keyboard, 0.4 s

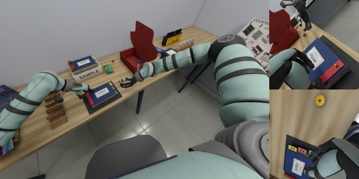R -69 451 357, -99 11 -10, 11 99 1, 18, tips 13 24 105, 18 54 106, 4 54 106. L -264 477 275, 1 100 -6, -80 -3 -60, 16, tips 14 -19 91, 14 -59 92, 5 -36 59. Base. Camera 544, 3 82 56, 100 -4 0

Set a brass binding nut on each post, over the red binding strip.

L> r10 z19 thumb 0 5 2 index 0 -7 2 middle 0 0 1
